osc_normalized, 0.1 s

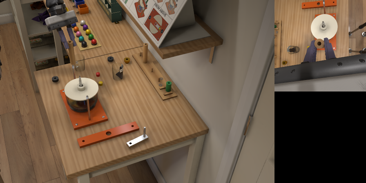R 565 100 249, 11 -57 -82, -98 -19 0, 21. Base. Camera 344 -1037 1028, 30 68 -67, 92 -40 2

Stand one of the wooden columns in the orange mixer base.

[0.000, 0.009, -0.013, 0.000, 0.000, 0.000, 0.99, 0.000, 0.000, 0.000]
